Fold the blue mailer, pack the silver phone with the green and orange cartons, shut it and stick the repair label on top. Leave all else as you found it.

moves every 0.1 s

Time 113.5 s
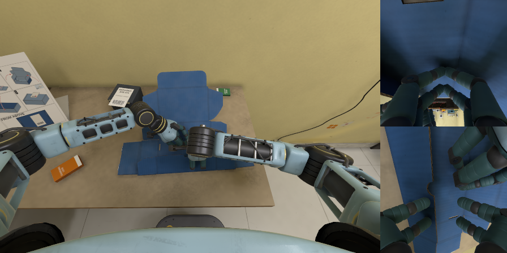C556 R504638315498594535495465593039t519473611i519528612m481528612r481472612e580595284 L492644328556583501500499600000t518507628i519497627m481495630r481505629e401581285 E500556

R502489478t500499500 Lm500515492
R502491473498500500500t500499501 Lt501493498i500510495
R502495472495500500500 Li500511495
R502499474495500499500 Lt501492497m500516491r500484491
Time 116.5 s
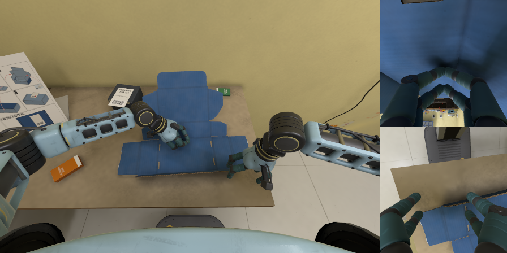C556 R544628289486598490401486508078t519453631i519547631m481547631r481453631e619568262 L492644328556583501500499600000t518507628i519496627m481494630r481505629e401581284 E500556

R528530486498480501500
R519542495499490500500
R508536512
R498522528502499500500
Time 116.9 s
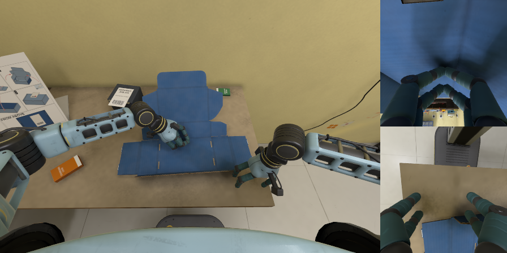C556 R550639288486598487401486495078t519453631i519547631m481547631r481453631e621567256 L491644328555583501500499600000t518507628i519496627m481494630r481505629e401581285 E500556

R489509542505500500500
R482505549508500500500
R474505549508500500500
R468506546508500500500
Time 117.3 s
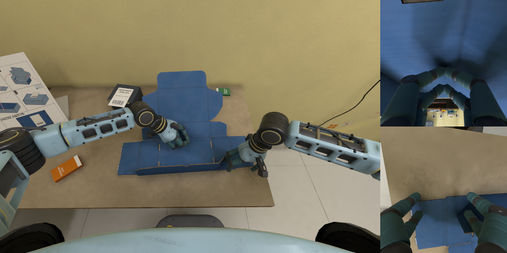C556 R544641304486599494401486493078t519453631i519547631m481547631r481453631e615574265 L492644328555583501500499600000t518507628i519496627m481494630r481505629e401581285 E500556

R463507542506501500500
R460507535505501500500
R459505519
R461503503
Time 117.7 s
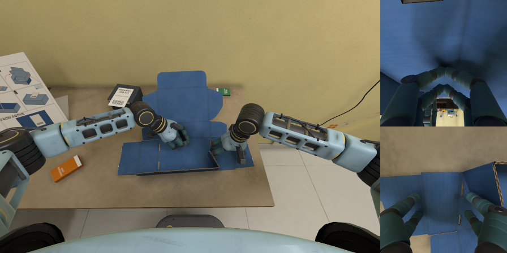C556 R531643314486599498401486493077t519453631i519546631m481547631r481453631e605581275 L492644328555583501500499600000t518507628i519496627m481494630r481505629e401581284 E500556

R466501489i500501500
R474501482
R482501480
R489501482i500502500
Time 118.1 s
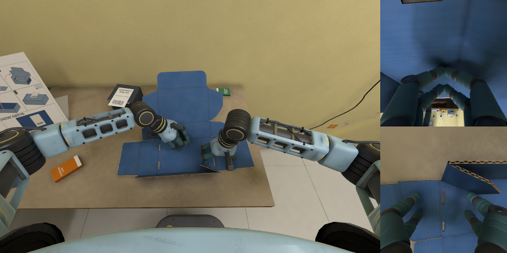C556 R523644309486599499401486494077t519453631i519546631m481547631r481453631e600584278 L492644328555583501500499600000t518507628i519496627m481494630r481505629e401581284 E500556

hold
R499500497i500502500
R505500509
R511499519
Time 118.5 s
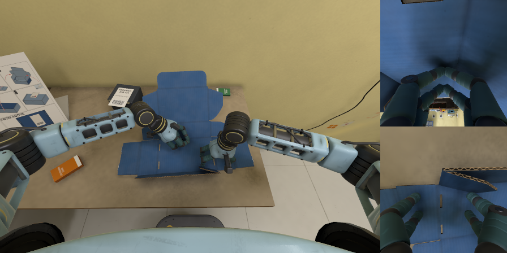C556 R522644309486599499401486494078t519453631i519547631m481547631r481453631e600585278 L492644328556583501500499600000t518507628i519496627m481494630r481505629e401581284 E500556

R520498525
R527497525i500501500
R533497518
R538497514500499500500i500499500
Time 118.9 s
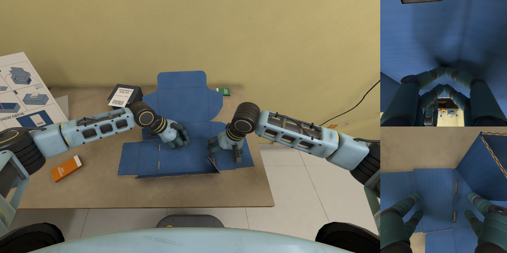C556 R531643316486599499401486493079t519453631i519548631m481547631r481453631e603582277 L492644328556583501500499600000t518507628i519496627m481494630r481505629e401581284 E500556

R547496515500498500500i500499500
R555494522500496500500
R558492530500496500500
R552493538500495500500
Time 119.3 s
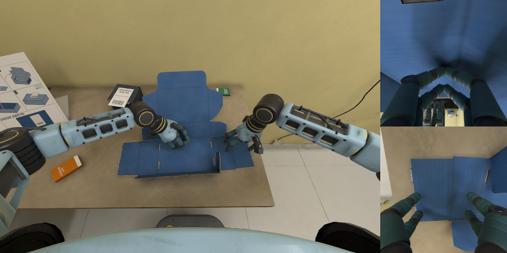C556 R549641323485599498402485490078t519453631i519547631m481547631r481453631e610576272 L492644328555583501500499600000t518507628i519496627m481494630r481505629e401581284 E500556

R533496550500495499500
R515498560500495499500e477500530
R501500567500496499500
R496500563501497499500
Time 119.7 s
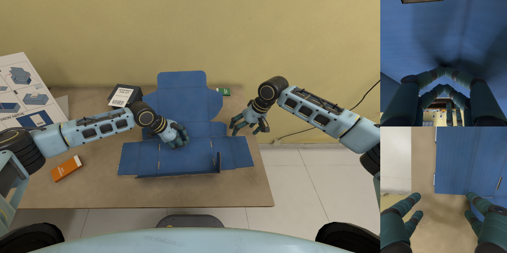C556 R555640343485599496402485484078t519453631i519547631m481547631r481453631e605575279 L492644328555583501500499600000t518507628i519496627m481494630r481505629e401581284 E500556

R496500543
hold
hold
hold
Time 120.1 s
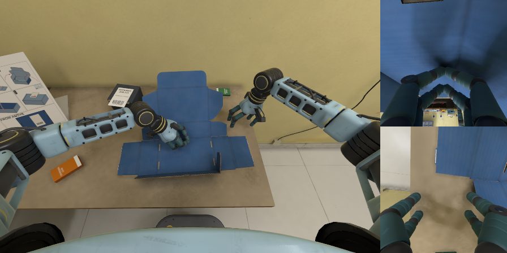C556 R554640350486599497402486483078t519453631i519547631m481547631r481453631e598576285 L492644328555583501500499600000t518507628i519496627m481494630r481505629e401581284 E500556

hold
R499501501500500500500
hold
R495501500
R488501499
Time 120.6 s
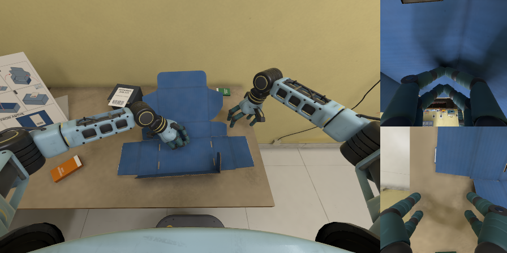C556 R554640351486599497402486483078t519453631i519547631m481547631r481453631e598576286 L492644328555583501500499600000t518507628i519496627m481494630r481505629e401581284 E500556

R482501499
R480501498
R485501489
R492502475500501500500
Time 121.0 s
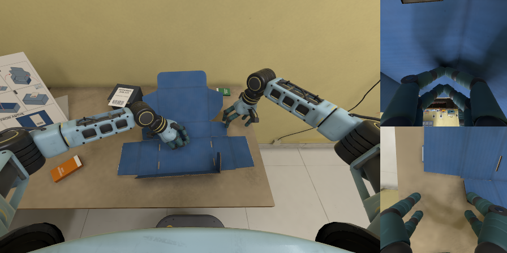C556 R548640350486599497402486483078t519453631i519547631m481547631r481453631e596577287 L492644328556583501500499600000t518507628i519496627m481494630r481505629e401581284 E500556

R495502458500503500500
R493501445500505500500
R483498444499506501500
R473496450499506500500 Li500509496
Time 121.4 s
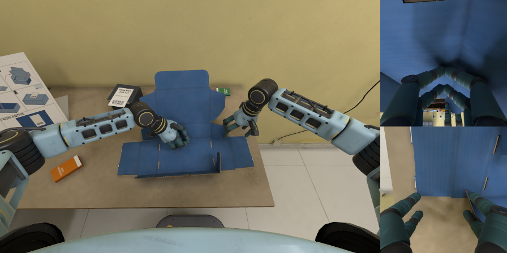C556 R545640335486599499402486488084t519453631i519553630m481544631r481453631e604577279 L492644328555583502499498600000t518507628i519496627m481494630r481505629e400581284 E500556

R466498466499504500500i500493501e498503500 Lt501494498m500513494r500488494
R462501481499502499500i500488502m500506500 Lt501495498i500507497m500512494r500489494
R460503493i500486502 Lm500511494
R459504499i500493501m500505499
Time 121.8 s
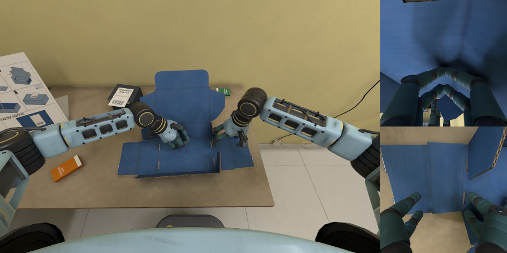C556 R534640326486599499401486493077t519453631i519547631m481546632r481453631e601579280 L492644328555583502499498600000t518507628i519496627m481494630r481505629e401581284 E500556

R462506504500500500500i500499500 Li500509497m500513494r500488494
R468509508i500502500 Lt501494498i500510496m500514493r500486493
R475508514i500503500 Li500511495m500515492
R483505518
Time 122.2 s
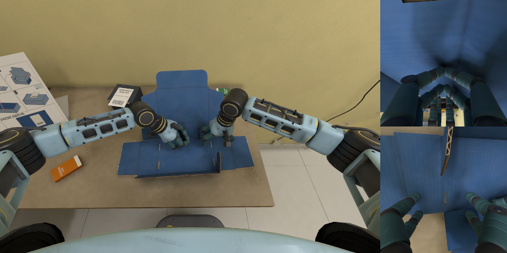C556 R522642328486599499401486493077t519453631i519546631m481549631r481453631e593582286 L492644328555583501500499600000t518507628i519496627m481494630r481505629e401581285 E500556

R490502516m500501500 Li500511496m500514492
hold
R502499497
R510497484m500499500
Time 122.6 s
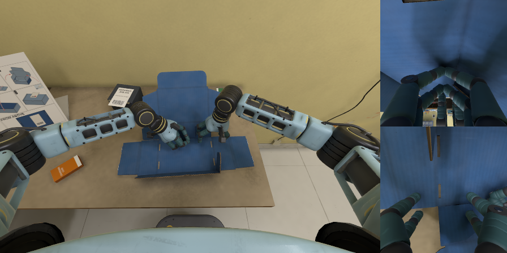C556 R520642332486599499401486493078t519453631i519547631m481550631r481453631e589583288 L492644328556583501500499600000t518507628i519496627m481494629r481505629e401581284 E500556

R519493479
R527489480m500498501
R533489487
R536492493m500498501
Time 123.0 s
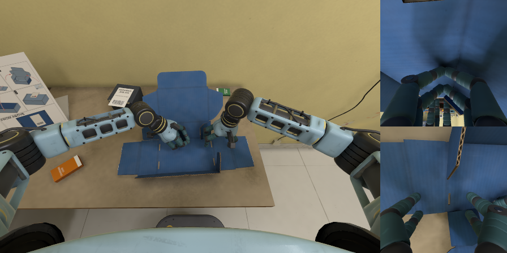C556 R527639326485599500401485493078t519453631i519547631m481548631r481453631e598581283 L492644328556583501500499600000t518507628i519496627m481494629r481505629e401581284 E500556

R527478496499500498500m500499500
R511455496499500495500
R484443489500500493500 L492498494499498500500
R458449480500500492500e471487532 L479482489498496500500
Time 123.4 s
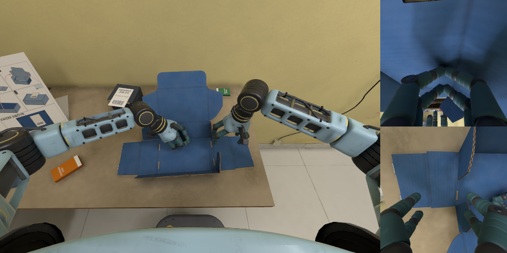C556 R533628324489599499401489493078t519453631i519547631m481547631r481453631e602576282 L491644328555583501499499600000t518507628i519496628m481494629r481505629e400581284 E500556

R437470477500500491500e451497539 L467474483494489502500t501494498i500509496m500513493r500487493
R425492479500500491500 L462473479491480505500t500503502i500493503m500495502r500505502
R432520484500500493500 L462482476487473507500t500502502
R447546491 L463489476486469508500i500494503
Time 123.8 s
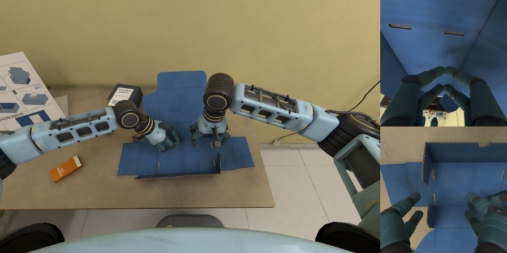C556 R512623317499600499400499493078t519453631i519547631m481547631r481453631e584577293 L480637321551586504481507598001t518510630i519493630m481492631r481508630e391575277 E500556

R469561495 L464493476485468509500
R486563498 L465494476485468509500r500501500
R496553498 L465494475484468509500
R500540499 L465494475484467509500
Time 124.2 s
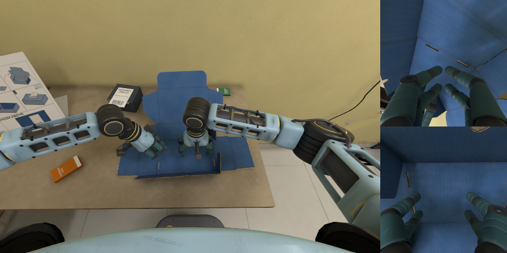C556 R504642316501600499400501494078t519453631i519547631m481547631r481453631e576584292 L468635314541591506446519582004t518510631i519490631m481490631r481510631e383570269 E500556

R501525499 L465494474484467509500
L467494472485467509500
R502508499501500500500 L469494470485468509500
L472493468485468510500
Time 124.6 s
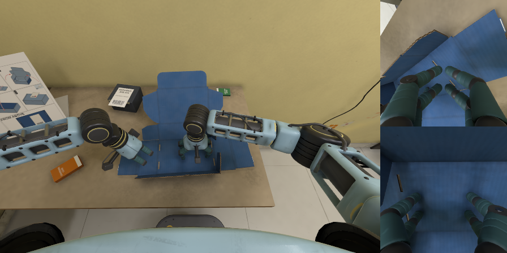C556 R503646317500600500400500493078t518453631i519547631m481547631r481453631e576586292 L457633305530595504418523553004t518510631i519490631m481490631r481510631e378566262 E500556

Ri500501500 L476493466484467510500
L480492463484467510500
L483492461484467509500
L484492460484468509500
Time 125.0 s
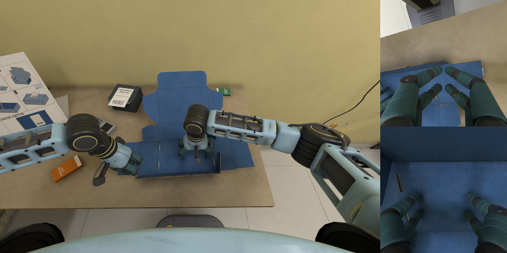C556 R503646316500600500400500493078t518453631i519546631m481547631r481453631e576586292 L449631294519598496403520515004t518510631i519490631m481490631r481510631e375562256 E500556

L488494469488475507500
Rm500501500 L493496481492485505500
hold
hold
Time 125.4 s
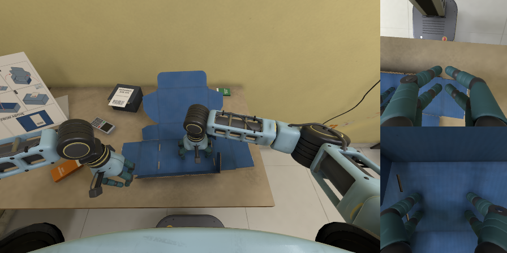C556 R503646317500600500400500493078t518453631i519547631m481547631r481453631e576586292 L446629286515598490401514491004t518510631i519490631m481490631r481510631e374560253 E500556

Ri500502500
hold
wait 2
Rt500500501 L502500500
hold
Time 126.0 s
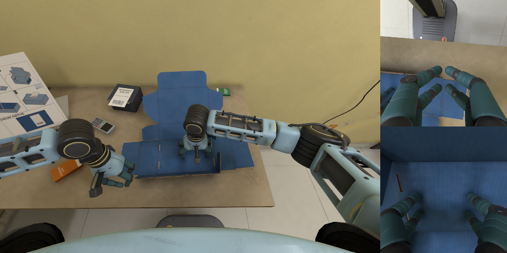C556 R503646317500600500400500493078t518453631i519547631m481547631r481453631e576586292 L446629286515598489401514491004t518510631i519490631m481490631r481510631e374560253 E500556

Rr500501501 L502500500
Ri500502501
Rr500501500
Rm500502501
hold
Ri500503500m500500501 Lt500501500i500499500m500499500r500501500
Ri500503500m500499500 Lt500511503i500489503m500489503r500511503
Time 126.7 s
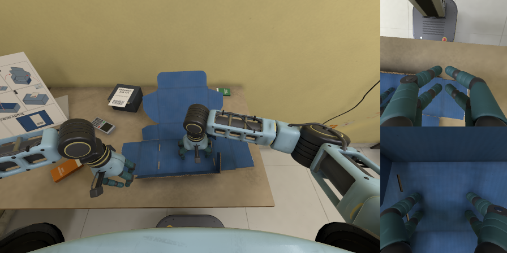C556 R503646317500600500400500493078t518453631i519546631m481548632r481453631e575586292 L446629286515598489401514491004t518510631i519490631m481490631r481510631e374560253 E500556

Lt500530505i500470505m500470505r500530505
Lt500543502i500454502m500454502r500546502
Lt500542497i500454497m500454497r500546497
Rr500499500 Lt500529495
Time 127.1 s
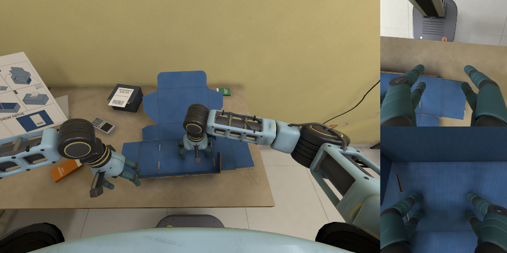C556 R503646317500600500400500493078t518453631i519546631m481547631r481453631e575586292 L446629286515598489401514491084t518551635i519451636m481451636r481549635e374560253 E500556

Rt501500500
Ri500504500m500499500
hold
Rt500501500 L500501499t500492500i500507500m500507500r500492500
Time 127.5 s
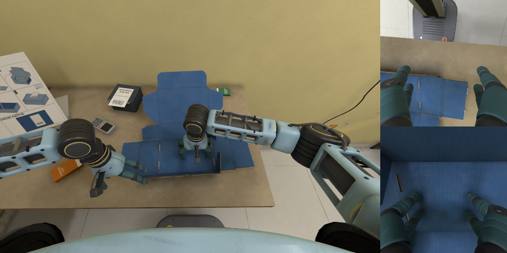C556 R503646317500600500400500493078t519453631i519546631m481547631r481453631e575586292 L446629286515598489401514491112t518565631i519435631m481435631r481565631e374560253 E500556

L498504498t500488500i500511500m500511500r500488500
L496508496t500489500i500511500m500511500r500488500
L494510495t500489499i500510499m500510499r500489499
L494512493t500496499i500509499m500509499r500496499
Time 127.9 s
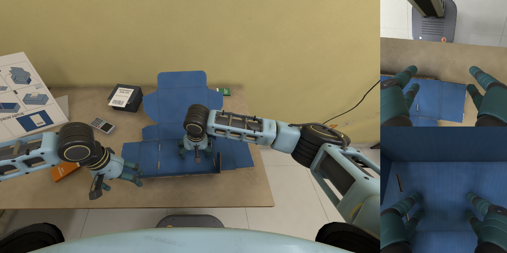C556 R503646317500600500400500493078t519453631i519547631m481547631r481453631e576586292 L444632284515598489401514491086t518550631i519448631m481448631r481551631e373560252 E500556

L494513492t500496500i500504500m500503500r500496500
L495515491500501500500i500501500r500499500
Ri500504500 L496515490t500493501i500507501m500507501r500490501
L498515490t500488500i500516500m500516500r500483500
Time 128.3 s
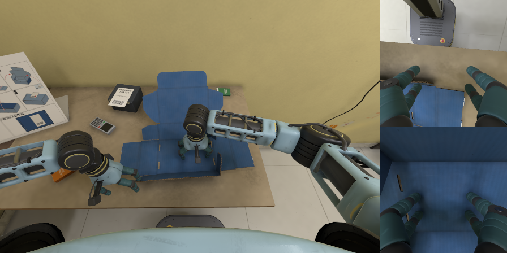C556 R503646317500600500400500493078t519453631i519547631m481547631r481453631e576586292 L443636282515598489401514492075t518545631i519454632m481452632r481546631e373560250 E500556

L500514490t500483499i500524499m500525499r500475499
Rm500498499 L501512494501501500500t500504499i500497499m500498499r500505499
L502507507m500490499r500512500
Ri500505499m500499500 L504503523503500500500t500511500i500486500m500484499r500515500
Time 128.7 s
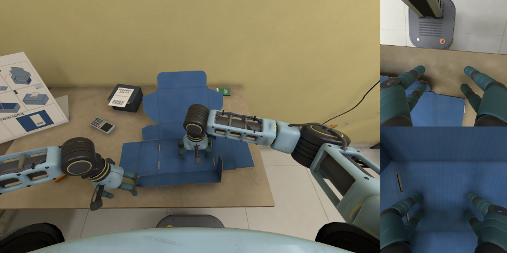C556 R503646317500600500400500493078t519453631i519547631m481546630r481453631e576586292 L443640281515598489401514493071t518545631i519458631m481457631r481543631e373561249 E500556

Rm500501500 L508501541505500501500m500488499e508511526
L513501550507500501500m500497500
L519501552508500501500m500501500
L525501550508500500500i500498500
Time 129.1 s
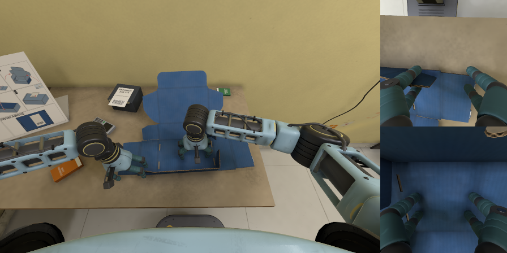C556 R503646317501600500400501493082t519453631i519551630m481546630r481453631e575586292 L447641297514599496401514494076t518547631i519454631m481451631r481546631e376565259 E500556

Ri500500501m500502501 L532502546506500500500m500502500
L536504539504500500500
Ri500498501m500503501 L539505525i500497499
Rm500504501 L541505512502498501500i500490499m500506501
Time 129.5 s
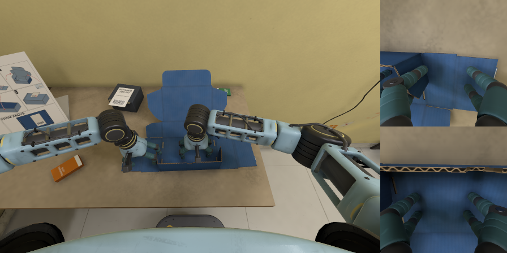C556 R504646317500600500400500494081t519451631i519548631m481545631r481452631e576586292 L458641309516599500401516497065t518547631i519466631m481445630r481547631e384571271 E500556

Ri500499501 L539507498i500484499m500509502
L533509489i500480499m500511502
Rt500504500i500505500m500503500r500502500 L526508483i500476498m500514502
Ri500511500m500500499 L519508482i500473497m500516502
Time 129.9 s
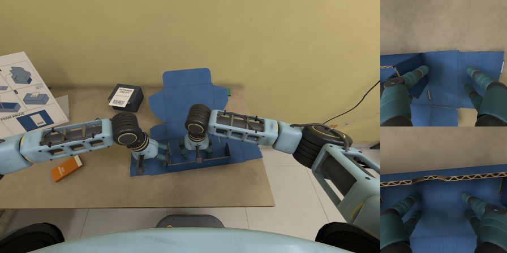C556 R504646317499600499400499493069t519452631i519537631m481549632r481450631e577586292 L467642306517598501402518495065t518547631i519466632m481444630r481547631e389575275 E500556

Rt500504501i500514500m500499500r500503501 Li500471496m500518502
Ri500516500m500498500r500504501 L506506493i500471495m500519501
Ri500517500r500505501 L498505505i500471494m500520501
Ri500518500 L490503514i500470493m500521501
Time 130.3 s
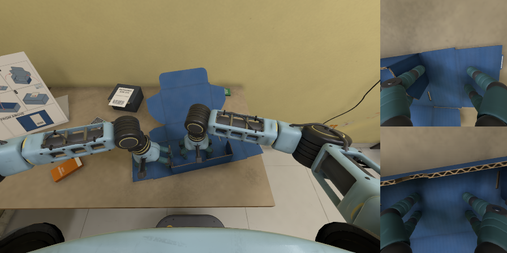C556 R504646317500600500400500493072t519452631i519540631m481548631r481451631e577586292 L467642305518598501402518496072t518547631i519458632m481446629r481547631e389576275 E500556

Ri500519499r500505501 L481499521i500470493m500521502
Rt500504500i500517498 L471496522i500472492m500524502
Rt500503500i500501500m500498500 L466495516m500521501
Rt501506500i500484501m500491500r500510500 L461495510i500476493
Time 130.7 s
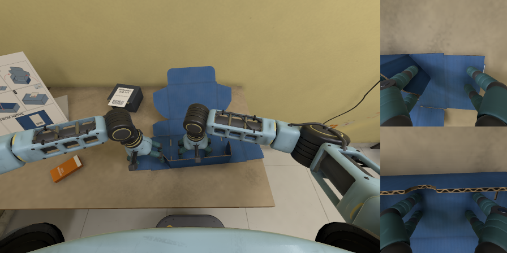C556 R503646317500600500400501493086t518454631i519555630m481548631r481452631e575586292 L458642310514599501401514496084t518547631i519446629m481459631r481547631e386573272 E500556

Rt501510500i500473501m500482500r500518500 L451494512500499501500i500480494m500513500
Rt501510500 L442494517500501500500i500487496m500509500
Rt500506500i500485500m500490500r500511500 L438495524500503500500i500501500m500492500
Rt500499500i500494500m500499500r500504500 L444496533500504500500i500517505m500486500
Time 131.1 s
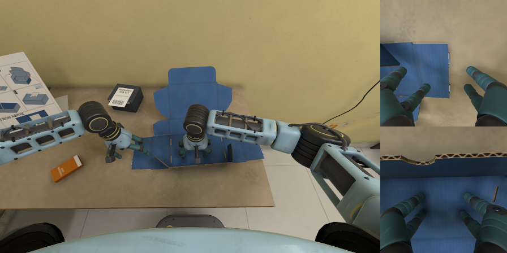C556 R503646317500600500400500493064t519461631i519541631m481535631r481459631e576586292 L440640316515599501401515498098t518547631i519433625m481465632r481547631e380567265 E500556

Rt500496500i500499500m500505500r500501500 L460498547500505501500i500520506m500486500e503495509
Ri500501500m500506500r500499500 L477499559500505501500i500517505e516503529
Rt500495500i500502500m500508500r500498500 L490500567500504501500
Ri500503501m500508501 L498500564501503501500i500505501m500498500
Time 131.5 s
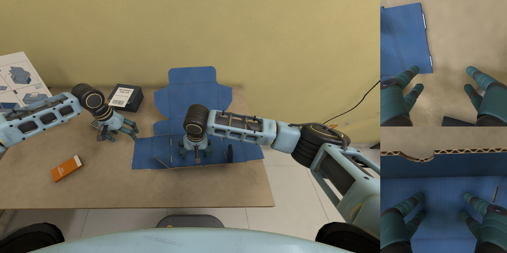C556 R503646316500600500400500493065t519460631i519541631m481538631r481459631e576586292 L431640335515599499401515503079t518547631i519451631m481454632r481547631e383567271 E500556

Rt500495501i500504501r500497501 L507500544
Rt500496501m500506501 L515501523
Rm500506500r500496500 L520501507
Ri500504500 L521501498
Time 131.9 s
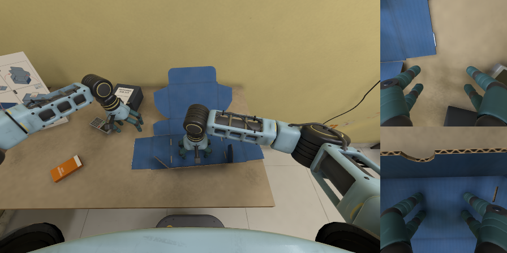C556 R503646316500600500400500493068t519457631i519541631m481541631r481458631e576586292 L435640344514599500401514505078t518547631i519453631m481454632r481547631e390569279 E500556

Rt500497500m500505500r500496500 L516501484500499500500
Rr500497500 L513502467500498500500
Ri500505500 L513501451500496500500
L519500443500495500500
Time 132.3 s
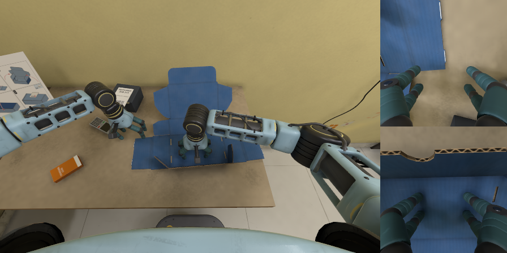C556 R503646316500600500400500493068t519457631i519541631m481543631r481456631e575586292 L440640333514599501401514502078t518547631i519453631m481454632r481547631e387569275 E500556

L529496450500494500500
Rr500498500 L536494462499494500500e499500498
L540495480499495500500e509502512
L541498493499496499500e517507520
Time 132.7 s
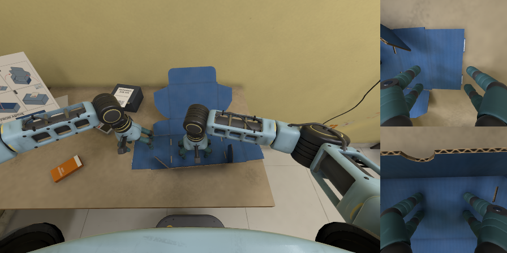C556 R503646316500600500400500494068t518457631i519541631m481543631r481455631e575586292 L451639322513599502401513495078t518547631i519453631m481454632r481547631e385569273 E500556

Rt500496500 L541501502
L540504506
L534508510
Rm500503500 L527509514
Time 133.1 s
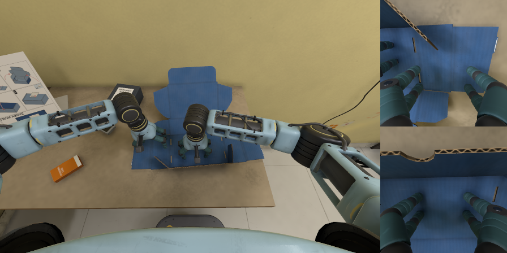C556 R503646316500600500400500494069t518457631i519542631m481543631r481455631e575586292 L463641324514599501401514494078t518547631i519453631m481454632r481547631e392573280 E500556

L519507518
L512503518500500500500
L506501513
L501499504
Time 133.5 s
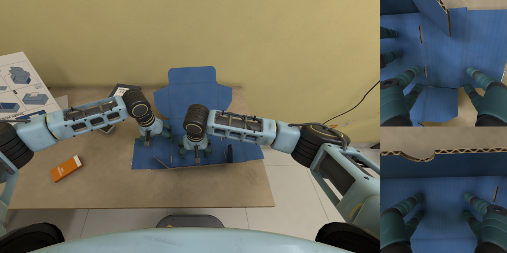C556 R503646316500600500400500494069t518457631i519542631m481543631r481455631e575586292 L467642329514599501401514494078t518547631i519453631m481454632r481547631e398575285 E500556

L496497489
L489494479
L480490476
L473488479
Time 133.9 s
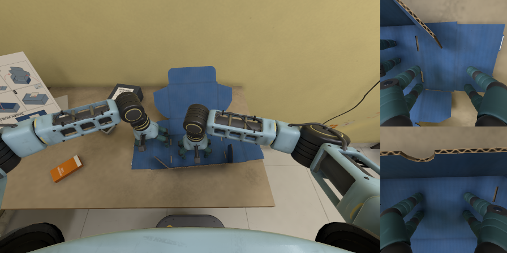C556 R503646316500600500400500494069t518457631i519542631m481543631r481455631e575586292 L463640323514599502401514494078t518547631i519453631m481454632r481547631e393574281 E500556

L468491486
L467494491t500494495i500506494m500505494r500494493
L471494495t500485485i500513486m500512486r500487485
L475493496t500483482i500517482m500516482r500483482
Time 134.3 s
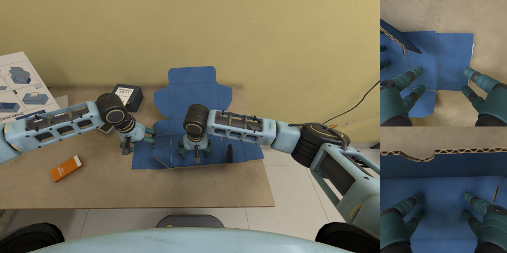C556 R503646316500600500400500494069t518457631i519542631m481543631r481455631e576586292 L452637320514599501401515494058t518536622i519461624m481462624r481538623e386570274 E500556

L478495495500500498500t500487486i500514485m500514485r500486486
L479499494500500496500t500498497i500502497m500503497r500499498
L480503493500500494500t500495498i500509496m500509496r500491496
L480507492500500493500t500498497i500503496m500503496r500497496
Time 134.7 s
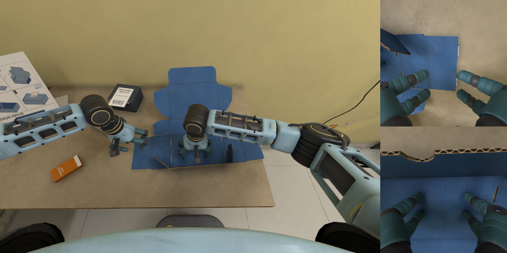C556 R503646316500600500400500494069t518457631i519542631m481543631r481455631e576586292 L445637318519598502402519494039t519527613i519472614m481472615r481528615e381567267 E500556

L481508491500500493500t500494496i500511495m500510495r500490495
L480509491500500493500t500501499i500498499m500498499r500502499
L481509491501500493500t500501500i500499499m500498499r500502499
L481510491501500493500m500497499
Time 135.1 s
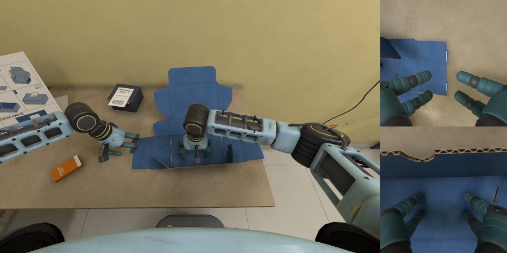C556 R503646316500600500400500494069t518457631i519542631m481543631r481455631e576586292 L439640315527596502404527494035t519526611i519474611m481474612r481526611e377565260 E500556

L481510491501500493500i500499499
L482512492500500494500
L485514494500500496500
L490515495
